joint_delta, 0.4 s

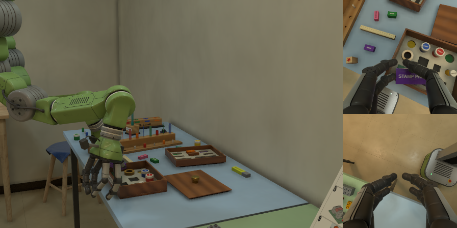R joints 43 -16 62 56 35 -140 -107, 302 -507 128, -31 -13 -94, -39 92 0, 10, tips 18 -13 147, 18 13 147, -18 29 147, -18 -31 147. L joints -56 15 12 72 112 116 -55, 451 -127 92, 44 22 -87, 37 -93 -5, 10, tips 18 13 147, 18 -13 147, -18 -15 146, -18 70 145. Torso joints 767. Base. Camera 90 -1535 572, 38 90 -21, 92 -39 1

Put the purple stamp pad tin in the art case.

R500499501501501499501501t500500500i500501501m500500500r500500500 L472581465421605334442499t500500500i500499500m500509497r500491502 B500500500
